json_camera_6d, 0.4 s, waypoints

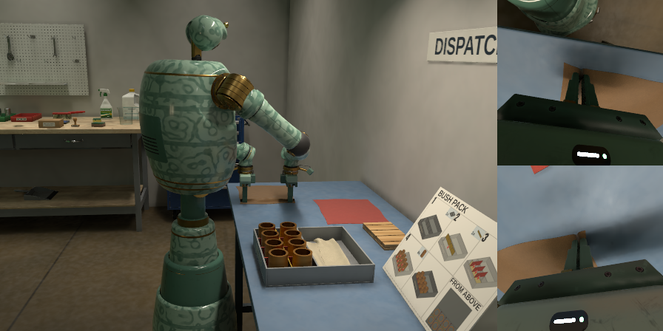R 184 150 1963, -1 97 24, 2 24 -97, 2. L -17 149 1956, -1 97 23, -3 -23 97, 7. Base. Camera 634, 1 -97 -24
{"right": {"position": [0.184, 0.150, 1.963], "rotation": [1.000, 0.002, 0.025, 0.023, 0.244, -0.970], "gripper": 0.002}, "left": {"position": [-0.017, 0.149, 1.956], "rotation": [-0.999, -0.008, -0.031, -0.028, -0.234, 0.972], "gripper": 0.007}, "base": [0.000, 0.000, 0.000]}

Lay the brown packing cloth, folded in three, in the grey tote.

{"right": {"position": [0.184, 0.153, 1.963], "rotation": [1.000, 0.002, 0.024, 0.023, 0.242, -0.970], "gripper": 0.000}, "left": {"position": [-0.017, 0.152, 1.957], "rotation": [-0.999, -0.009, -0.031, -0.028, -0.233, 0.972], "gripper": 0.004}, "base": [0.000, 0.000, 0.000]}
